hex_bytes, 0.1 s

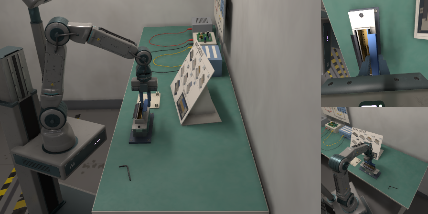R -103 783 1421, -1 100 -7, 100 1 -4, 19. Base. Camera 909, -2 49 87, 100 5 0

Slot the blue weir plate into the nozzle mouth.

7F680280A7EC831801FF7800800800
